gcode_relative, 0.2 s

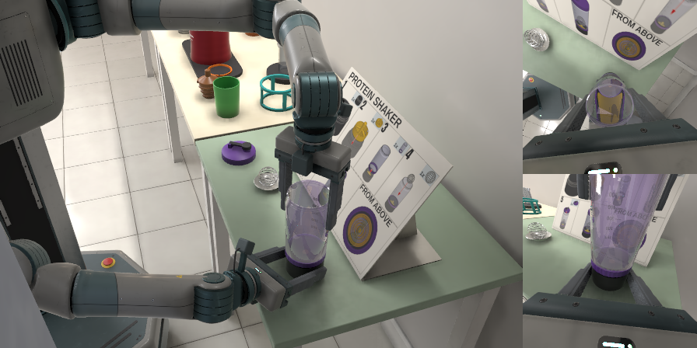R 690 278 19, 7 93 -36, 100 -7 0, 79. L 690 280 158, 0 0 -100, 99 13 0, 90. Base. Camera 1112 -312 820, -53 58 -62, 74 67 -1

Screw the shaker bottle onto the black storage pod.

T1 G91 G1 X0.0 Y0.0 Z0.0 A0.0 B0.0 C0.0 S69.7
T2 G91 G1 X-0.7 Y-0.4 Z-0.2 A-0.3 B0.1 C-23.0 S77.8
